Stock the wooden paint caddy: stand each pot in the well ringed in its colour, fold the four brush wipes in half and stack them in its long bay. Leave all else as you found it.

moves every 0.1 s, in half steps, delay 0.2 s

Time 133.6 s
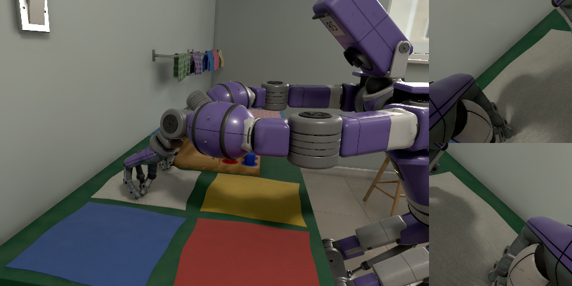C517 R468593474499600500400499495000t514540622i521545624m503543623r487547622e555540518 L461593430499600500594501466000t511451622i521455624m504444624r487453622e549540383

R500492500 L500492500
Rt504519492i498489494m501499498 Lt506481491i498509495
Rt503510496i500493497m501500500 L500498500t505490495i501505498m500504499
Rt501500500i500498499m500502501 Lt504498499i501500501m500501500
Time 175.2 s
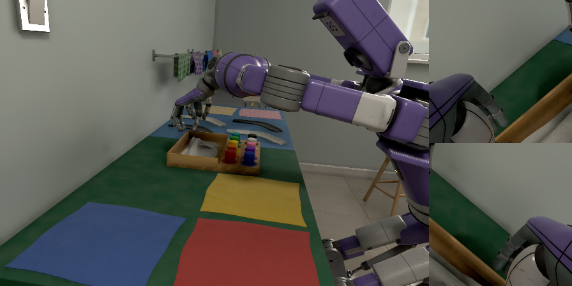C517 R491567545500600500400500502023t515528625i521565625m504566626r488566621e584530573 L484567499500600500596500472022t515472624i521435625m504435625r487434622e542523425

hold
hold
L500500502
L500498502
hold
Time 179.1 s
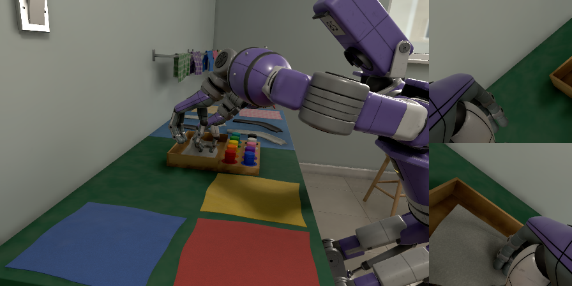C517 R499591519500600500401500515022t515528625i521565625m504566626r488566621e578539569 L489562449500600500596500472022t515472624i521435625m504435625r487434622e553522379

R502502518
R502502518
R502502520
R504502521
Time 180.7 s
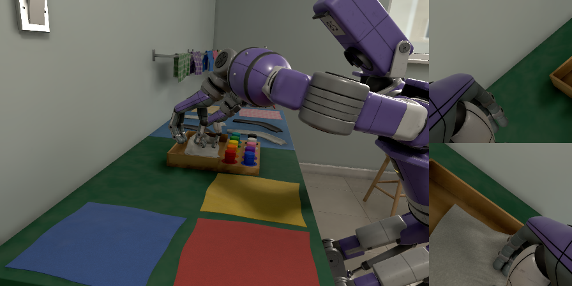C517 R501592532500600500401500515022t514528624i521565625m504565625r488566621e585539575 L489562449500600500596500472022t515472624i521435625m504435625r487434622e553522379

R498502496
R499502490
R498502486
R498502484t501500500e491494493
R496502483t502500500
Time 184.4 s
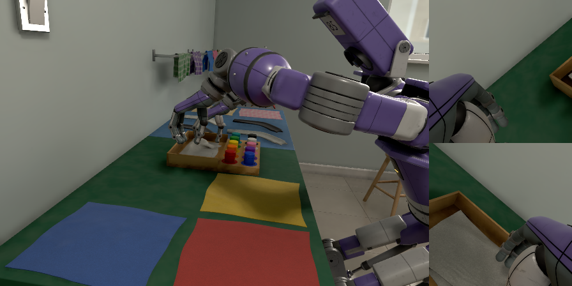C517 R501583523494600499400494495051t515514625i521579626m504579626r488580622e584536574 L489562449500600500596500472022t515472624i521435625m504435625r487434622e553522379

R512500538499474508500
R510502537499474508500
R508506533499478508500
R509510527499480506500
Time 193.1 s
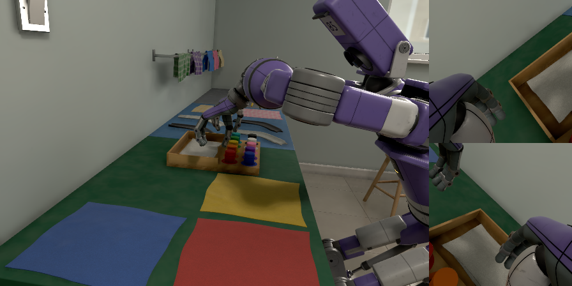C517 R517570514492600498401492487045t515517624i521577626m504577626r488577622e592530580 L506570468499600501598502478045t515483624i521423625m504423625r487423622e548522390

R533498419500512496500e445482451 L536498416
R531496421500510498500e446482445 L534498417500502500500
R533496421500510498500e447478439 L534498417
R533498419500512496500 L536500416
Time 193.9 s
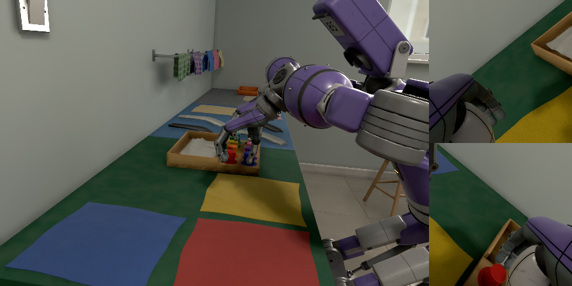C517 R531569481496600500400496503045t515517624i521577626m504577626r488577622e570523558 L521569434498600501597502476045t515483624i521423625m504423625r487423622e570526358

R524522450500508498500 L527518445
R520534464500508500500e481506460 L522530462
R515540476500506500500 L517540478
R512540481500504500500 L514544487500498500500
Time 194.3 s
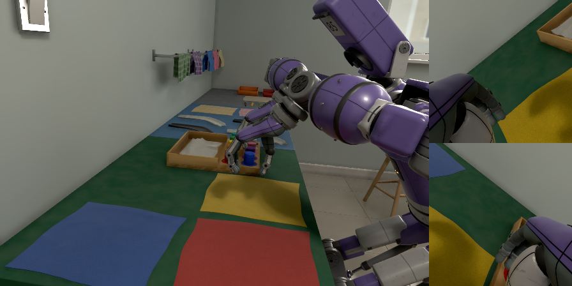C517 R537572469498600500401498510045t515517624i521577626m504577626r488577622e563522543 L527571420497600501597503475045t515483624i521423625m504423625r487423622e586531347

R510538487500504500500 L511542493500496500500
R507528491500504500500 L508532497
R505516494 L506518499
hold
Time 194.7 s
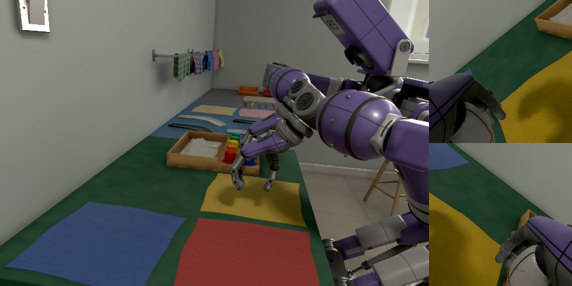C517 R539580465498600501401498514045t515517624i521577626m504577626r488577622e560526537 L530579418497600501597503477045t515483624i521423625m504423625r487423622e592534345

L500500500
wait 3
R500512500 L500512500
R500526500 L500526500
R500536500 L500536500
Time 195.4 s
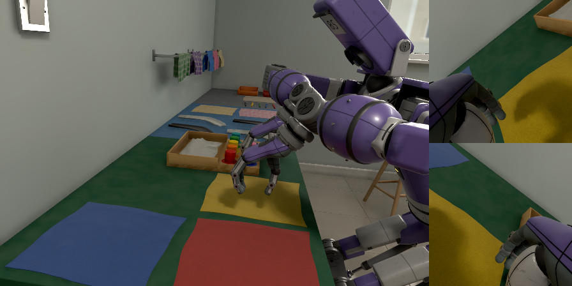C517 R540581465498600501401498515045t515517624i521577626m504577626r488577622e559527536 L531581417497600501597503477045t515483624i521423625m504423625r487423622e592534345

R500538500 L500538500
R500536500 L500536500
R500532500e498512500 L500532500
R500526500 L500526500
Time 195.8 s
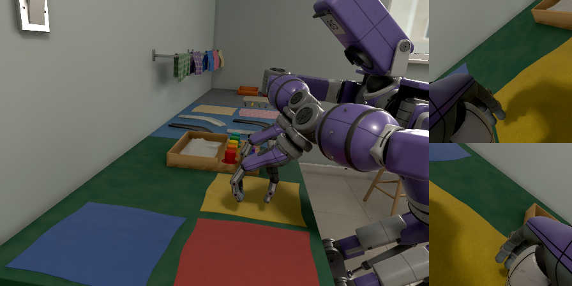C517 R540587465498600501401498515045t515517624i521577626m504577626r488577622e559531536 L531587417497600501597503477045t515483624i521423625m504423625r487423622e592536345

R500520500 L500520500
R500516498 L500516500
R500512500 L500512500
R500506500
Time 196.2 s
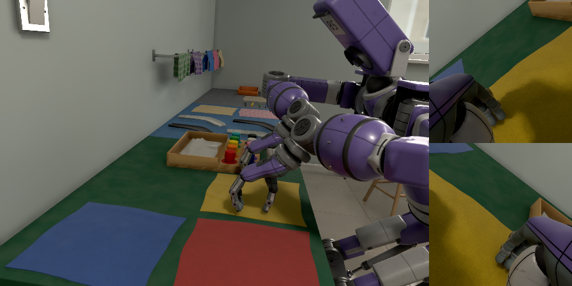C517 R540593465498600501401498515045t515517624i521577626m504577626r488577622e559534535 L531593417497600501597503477045t515483624i521423625m504423625r487423622e592537345

hold
hold
R498502500498500498500t500503500i500497500m500497500r500497500 L498502500500500498500t500496500i500503500m500503500r500503500
R496502502t500505500i500495500m500495500r500495500 L494502501498500496500t500494500i500505500m500505500r500505500
R494502501500500498500t500505500i500495500m500495500r500495500 L492502501i500505500m500505500r500506500
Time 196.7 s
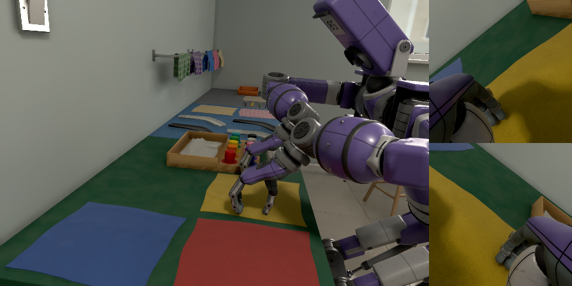C517 R540594465498600501401498515045t515517624i521577626m504577626r488577622e559534535 L531594417497600501597503477045t515483624i521423625m504423625r487423622e592537345

R492502501t500505500i500494500m500494500r500495500 L492502501i500505500m500505500r500506500
R492502501t500505500i500494500m500494500r500495500 L492502501t500499500i500505500m500505500r500506500
R492502503t500505500i500494500m500494500r500495500 L492502501i500505500m500505500r500506500
R492502503t500506500i500494500m500494500r500495500 L492502501i500505500m500505500r500506500
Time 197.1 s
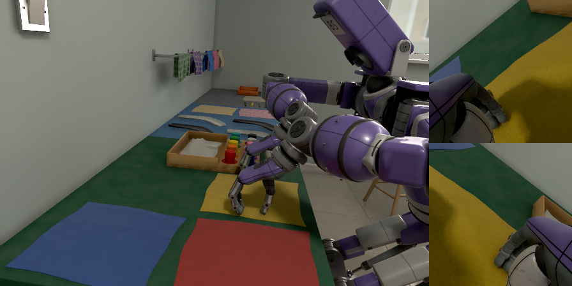C517 R539594465499600500401499515037t515519625i521571626m504571626r488572622e559535536 L530594418499600500597501477037t515481625i521429625m504429625r487429622e590537346

Rt500507500i500494500m500494500r500495500 L494502501i500505500m500505500r500506500
R494502501t500507500i500494500m500494500r500495500 L492502501502500502500i500505500m500505500r500506500
R492502503500500502500t500503499i500494499m500494499r500495500 L492502501i500505500m500505500r500506500
R492502503i500494500m500494499r500495500 L492502499i500505500m500505500r500506500
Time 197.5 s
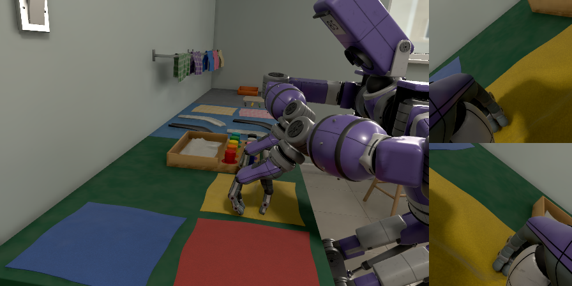C517 R538594465499600500401499515028t515521625i521563626m504564626r488565622e559535536 L528594418499600500597501477034t515484625i521435625m504435625r487437622e589537346

R492502501i500495500m500494500r500495500 L492502501i500505500m500505500r500506500
R492502501i500495500m500495500r500495500 L492502501500500502500i500505500m500505500r500506500
R494502501500500502500i500494500m500495500r500495500 L492502501i500506500m500505500r500506499
R494502501i500494500m500494500r500494500 L494502501i500506500m500505500r500506499
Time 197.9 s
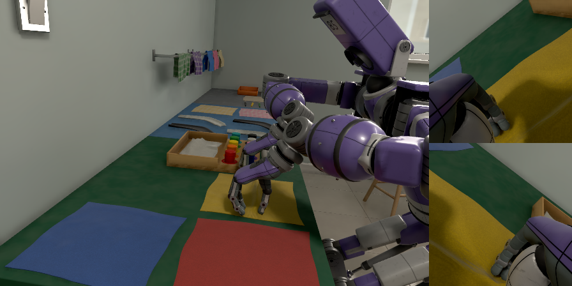C517 R536594465499600500401499515019t515522624i521556626m504557625r488559622e559535537 L527594418499600500597501477028t515485625i521442626m504441625r487444622e589537346

R494502501502500502500i500494499m500495500r500494500 L494502501502500502500i500506500m500506500r500505500
Rm500494500r500494500 L494502499i500506499m500506500
Rt500512498i499495498m500497498r500495500 Li500505498m500506499
Rt502529492i498487494m501493495 Lt501484498i499506498m500503498
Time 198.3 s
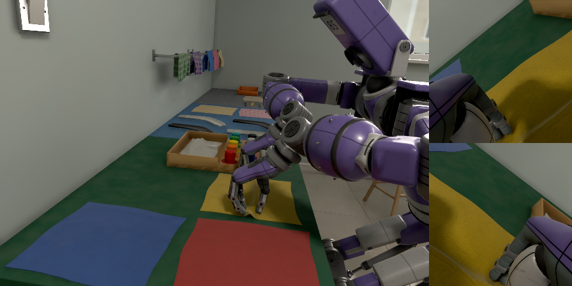C517 R535594466498600500401498515013t515522624i521549625m504551626r488552622e559535537 L526594419498600501597502477022t514485625i521448626m504447626r487452622e588537347

Rt504541483i498481489m501488493 Lt502467492i498513494m500506496
R500500500t505540480i497480488m501489494 Lt505454483i497520489m501509494
Rt505539481 Lt505462481i497519488m501511494
Rt505538481m501490495 Lt505466483i497518489m501512495
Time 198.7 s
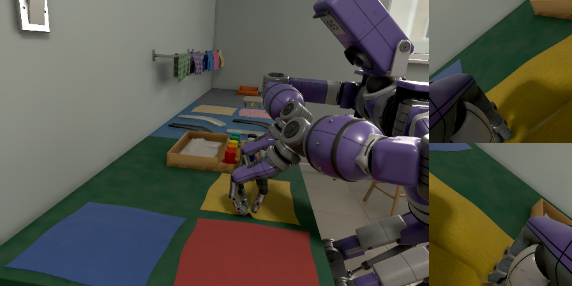C517 R535594466498600501401497515000t516531623i522544623m505545622r488547622e559535537 L526594418498600501597502477000t515469623i521457623m504453624r487453622e588537347

Rt505538480 Lt506465482m501513494
Rt505539480
Lt506464481
hold
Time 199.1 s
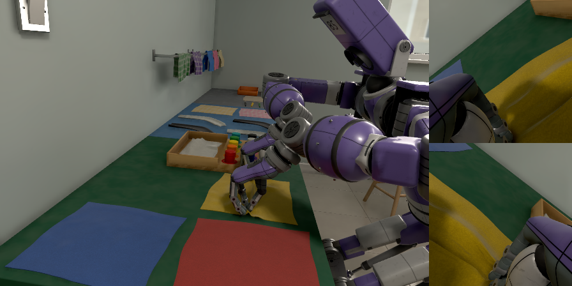C517 R535594466497600501401497515000t515534623i521547624m504544623r488547622e559535537 L526594418497600501597503477000t515465622i520458623m505453625r487453622e588537346

R500496500 L500496500t506464481
R500490500t505539479 L500492500
R500484500 L500486500
R500480500 L500480500
R500476500e500480500 L500476500t506465481
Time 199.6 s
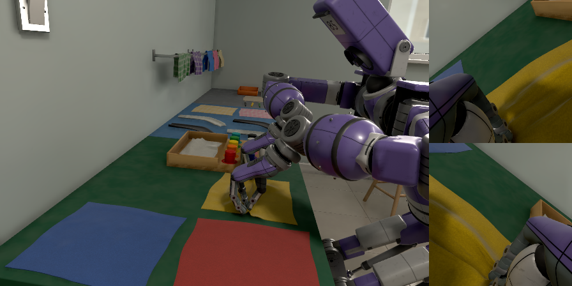C517 R535593466498600501401497515000t515535623i521547625m504544623r488547622e559534537 L526593418498600501597503477000t515464622i520457623m504453625r487453622e588537346

R500474500 L500474500e500488498
R500474500 L500476500
R498476500 L500474500
R498482502 L502482500498500500500i497520488
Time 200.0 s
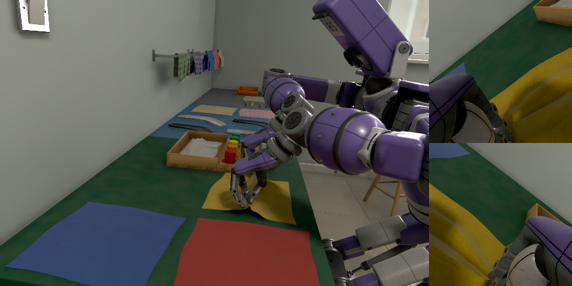C517 R535588466497600501401497515000t515535623i521547625m504544623r488547622e559531537 L526588418497600501597503477000t515463622i520457623m504452625r487453622e588536346

R500484500 L500484500
R500490500
L500496500
hold
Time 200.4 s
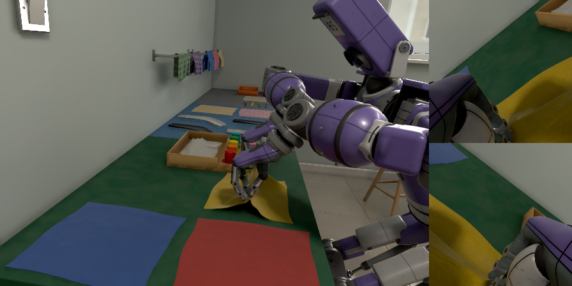C517 R535584466497600501401497515000t515535623i521547625m504544623r488547622e559529537 L526584418497600500597503477000t515463622i521457623m504452626r487453622e588535346

R500500500
hold
R500494500 L500494500
R500484500 L500484500
R500470500 L500472500
R500462500 L500464500
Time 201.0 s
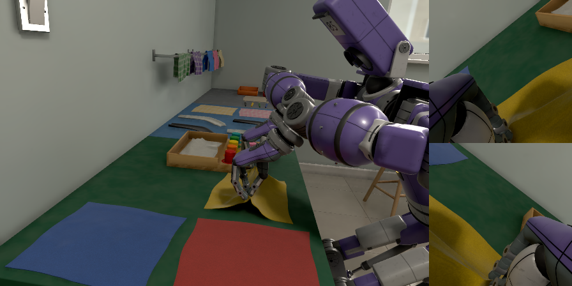C517 R535584466497600501401497515000t515535623i521547625m504544623r488547622e559528537 L526584418497600500597503477000t515463622i521456623m504452626r487453622e588534346

R500458500 L500458500
R500456500 L500454500
R500454502e506472503 L500454500500500498500
R500456500498500498500e506472501 L498456500
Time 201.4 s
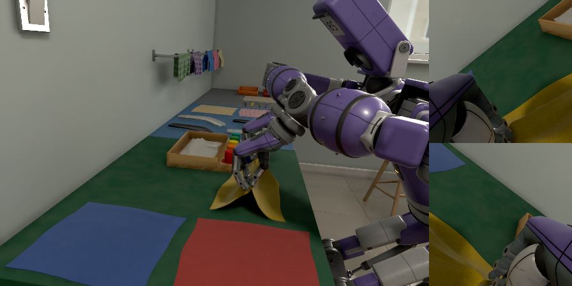C517 R535577466497600501401497515000t515535623i521547625m504544623r488547622e560525537 L526577418497600500597503477000t515463622i521456623m504452626r487453622e588533346

R500460500e504476500 L498460500
R500464500e506478501 L500462500e496490502
R500470500 L500468500e498488504
R500474500 L500476500e498490502
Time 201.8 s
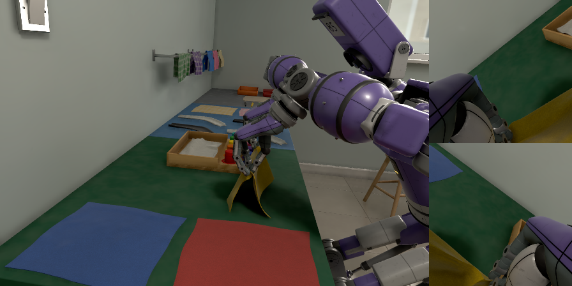C517 R535568466498600500401498515000t515535623i521547625m504544623r488547622e561520538 L526568418498600501597502477000t515463622i521456623m504452626r487453622e588531347

R500480500 L500482500
hold
L500498500
hold
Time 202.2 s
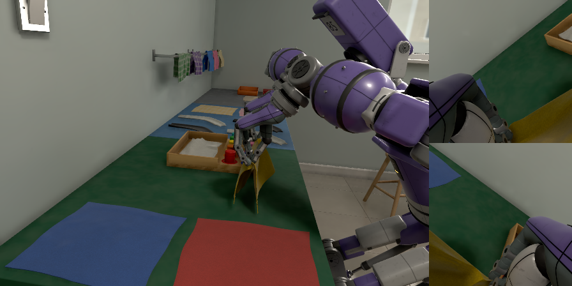C517 R535562466498600500401498515000t515535623i521547625m504544623r488547622e562516538 L526562418498600501597502477000t515463622i521456623m504452626r487453622e587529347

hold
hold
hold
hold
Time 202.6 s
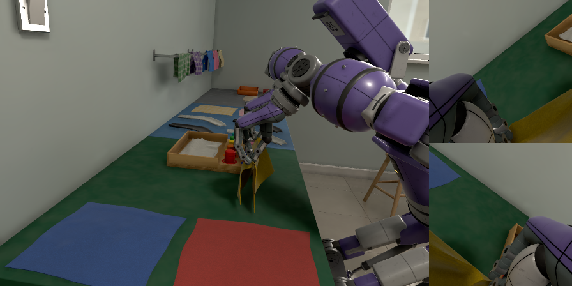C517 R535562466498600500401498515000t515535623i521547625m504544623r488547622e562516538 L526562418498600501597502477000t515463622i521456623m504452626r487453622e587529347

hold
hold
hold
hold
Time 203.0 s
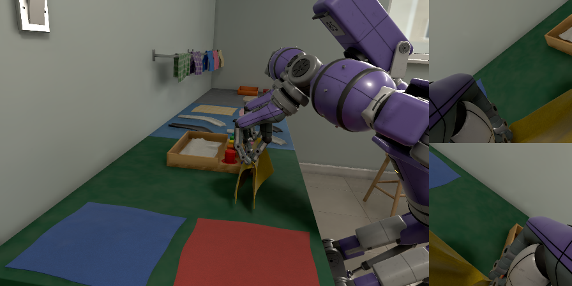C517 R535562466498600500401498515000t515535623i521547625m504544623r488547622e562516538 L526562418498600501597502477000t515463622i521456623m504452626r487453622e587529347

hold
hold
hold
hold
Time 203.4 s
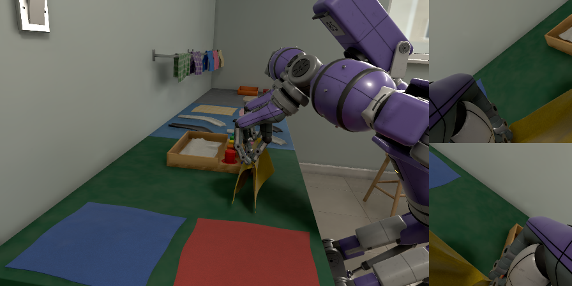C517 R535562466498600500401498515000t515535623i521547625m504544623r488547622e562516538 L526562418498600501597502477000t515463622i521456623m504452626r487453622e587529347

hold
hold
hold
hold
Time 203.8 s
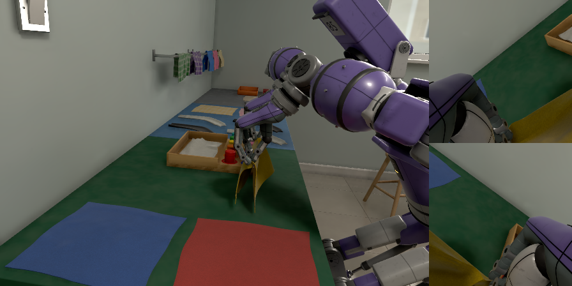C517 R535562466498600500401498515000t515535623i521547625m504544623r488547622e562516538 L526562418498600501597502477000t515463622i521456623m504452626r487453622e587529347

hold
hold
hold
R498488502 L500486500
R498478502498500500500 L500470500498500500500
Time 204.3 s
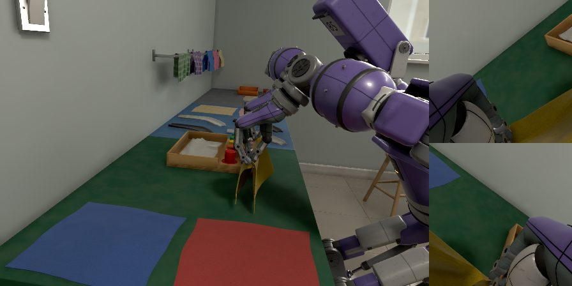C517 R535562466498600500401498515000t515535623i521547625m504544623r488547622e562516538 L526562418498600501597502477000t515463622i521456623m504452626r487453622e587529347

R498466502 L498454502496498502500
R498460502496500502500 L498444504496498502500
R495454507494498501500 L495436509494500501500e470482517
R492456517494498501500 L494438517494500499500e459482525
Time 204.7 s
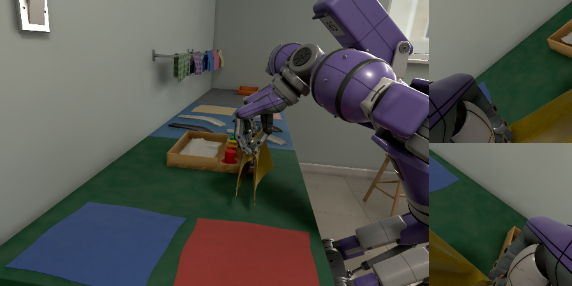C517 R534557466498600499401498515000t515535623i521547625m504544623r488547622e563515538 L525555419497600499597502478000t515463622i521456623m504452626r487453622e586527348

R486462531 L490446533494498499500e450474534
R483474544496500502500 L485458547494498501500e447466542
R479486560494500501500 L481472560e444466550
R476496572494498501500 L476480572496500502500
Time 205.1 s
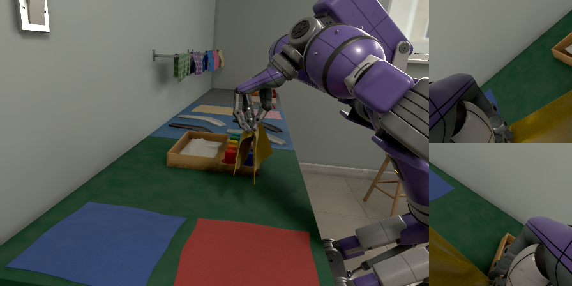C517 R532549470497600495401498514000t515535623i521547625m504544623r488547622e565512543 L524544423497600495598501478000t515463622i521457623m504452626r487453622e578523353

R473500577496498500500 L475484578494500501500
R473500577496498500500 L475486580494498501500
R473500575496500502500 L475488578496498502500
R473500575494500501500 L475488578496498502500
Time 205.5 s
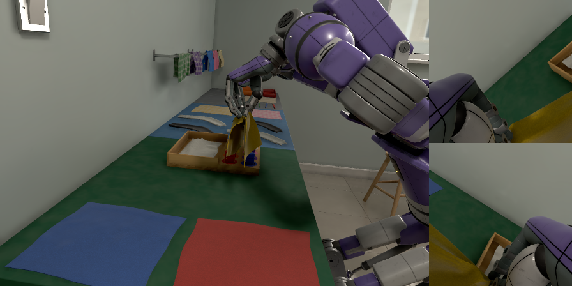C517 R527548484497600491401498513000t515535623i521547625m504544623r488547622e571516556 L519539437497600491598501479000t515463622i521457623m504452626r487453622e566516365

R473502575494500501500e542518551 L475488578496500502500e463470574
R473500577496500502500 L475486580496500502500
R473500575496500502500 L477486578496500502500
R473500575496498502500 L477486578496500502500
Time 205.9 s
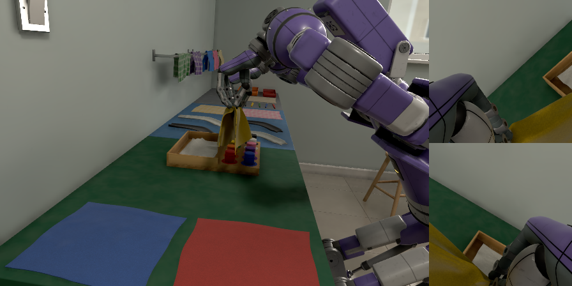C517 R522548500496599487401498513000t515535623i521547625m504544624r488547622e579521567 L514537453496599488598501480000t515463622i521457623m504452626r487453622e556510381

R473502575496498502500 L475486578496498502500
R473500577496500502500 L474486582496498502500
R473502577494500501500 L476488582496500504500
R475502576e531510524 L479490578496500504500e496482586
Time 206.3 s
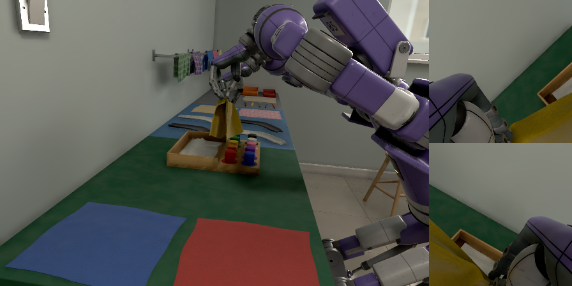C517 R516548515496599484401498512000t515535623i521547625m504544624r488547622e587525575 L509534469496599484598501481000t515463622i521457623m504452626r487453622e550506398

R481506574496500502500e532508522 L481492578496500502500e502482587
R485506575496500502500 L487494577496500502500
R492512572494500501500 L493500576496500502500
R496514566 L496504570496500502500
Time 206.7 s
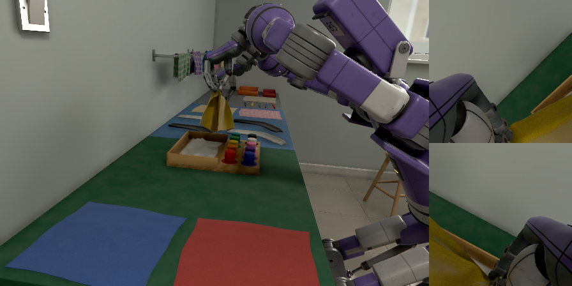C517 R511549531495598481401497512000t515535623i521547625m504544624r488547622e594527580 L504532486496598481598501481000t515463622i521457623m504452626r487453622e549502416

R499514558496500500500 L499506562496500502500
R500512554 L502506557
R502514549498500500500 L502506551498500502500
R501512540498500502500 L503504543498500502500
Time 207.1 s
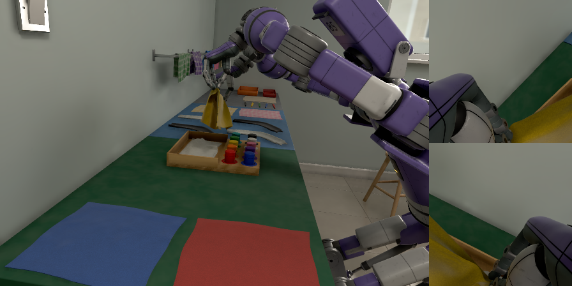C517 R510551544495597478401498512000t515535623i521547625m504544624r488547622e600531584 L504532500495597478598501481000t515463622i521457623m504452626r487453622e550502433

R502510534 L502504536498500502500
R501508526498500500500 L501504528
R500504516 L500502516
hold
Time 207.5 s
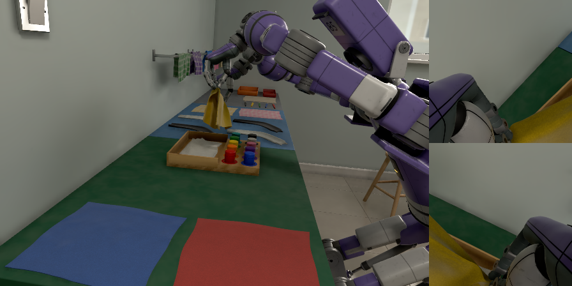C517 R511553552494597476401497512000t515535623i521547625m504544624r488547622e604533586 L504533508494597476598501481000t515463622i521457623m504452626r487453622e553503444

hold
hold
hold
hold
